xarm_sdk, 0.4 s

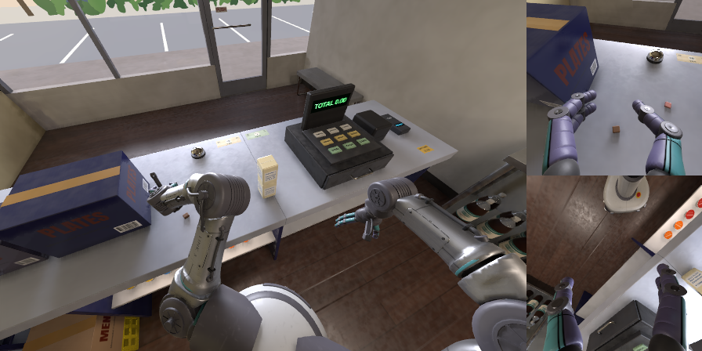R 330 -130 275, 0 0 -100, 0 100 0, 83, tips 0 -50 96, 8 49 97, -8 49 97. L 251 491 242, 42 72 -55, 83 -54 -8, 37, tips 0 25 96, 8 -24 97, -8 -24 97. Camera 51 30 739, 59 25 -77, 39 -92 0
right.set_servo_cartesian([330.3, -130.4, 274.9, -180.0, 0.0, -179.9])
right.set_gripper_position(850)
right.move_thumb(0.0, -49.8, 96.1)
right.move_index(7.6, 49.0, 96.9)
right.move_middle(-7.6, 49.0, 96.9)
left.set_servo_cartesian([251.4, 491.0, 242.0, -171.5, -56.0, 49.8])
left.set_gripper_position(382)
left.move_thumb(0.0, 24.9, 95.8)
left.move_index(7.6, -23.8, 96.8)
left.move_middle(-7.6, -23.8, 96.8)

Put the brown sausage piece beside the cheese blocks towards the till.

right.set_servo_cartesian([330.5, -130.3, 230.2, -180.0, 0.1, -179.9])
left.set_servo_cartesian([251.6, 491.1, 197.1, -171.5, -56.0, 49.8])
left.set_gripper_position(386)
left.move_thumb(0.0, 25.1, 95.8)
left.move_index(7.6, -24.0, 96.3)
left.move_middle(-7.6, -24.0, 96.3)
